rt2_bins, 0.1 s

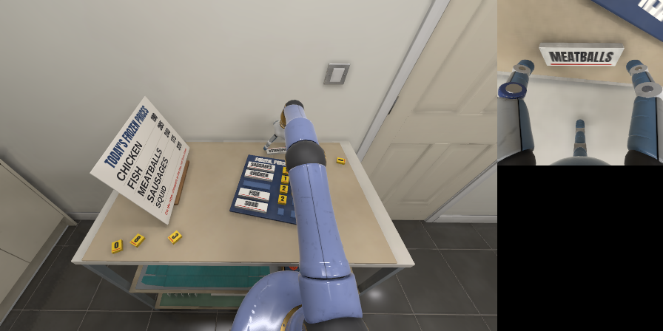R 809 16 69, 46 8 -88, 29 93 24, 142, tips 0 -82 147, 71 41 147, -71 41 147. Base. Camera 21 152 681, 70 1 -71, 1 -100 0

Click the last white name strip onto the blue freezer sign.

0 129 129 123 127 128 127 0 128 128 128 128 128 128 128 128 128 128 128 128
